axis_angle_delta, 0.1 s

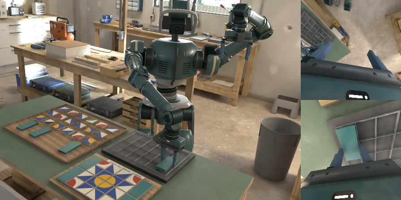R 613 -58 47, 1 0 -100, -62 -79 0, 47. L 349 242 458, 1 0 -100, 0 100 0, 110. Base. Camera 1681 -238 750, -93 7 -37, 5 100 7

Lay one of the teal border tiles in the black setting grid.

right position: 0.0 0.0 -0.2; rotation: 0.32 0.63 0.71 0.4; gripper: 3.0
left position: 0.0 0.0 0.0
